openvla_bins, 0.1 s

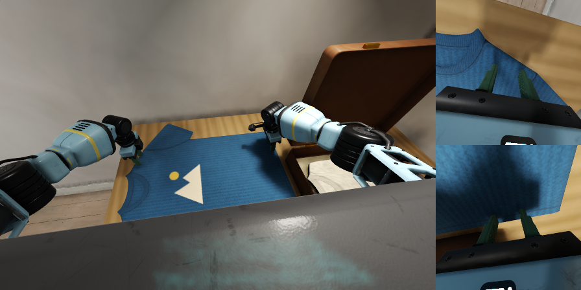R 256 -2 812, 20 58 79, -15 -78 61, 44. L -357 60 758, 0 61 79, -14 -78 61, 42. Base. Head -8 52. Camera 1426, 0 -61 -79

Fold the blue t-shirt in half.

128 129 130 128 128 128 102 128 129 130 128 128 128 97 128 128 128 128 128
